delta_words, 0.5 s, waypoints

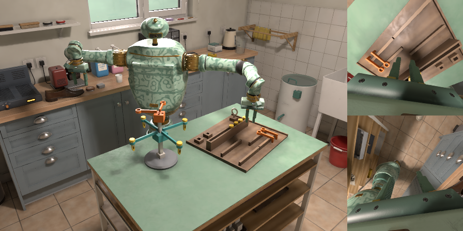R -565 629 1630, 0 100 1, -98 0 22, 60. L 396 732 1333, -1 100 0, -98 -1 17, 24. Base. Camera 904, 0 47 88, 100 1 0

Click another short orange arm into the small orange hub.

R right 0 L right 118 down 50 away 24 ccw 45 B500500500
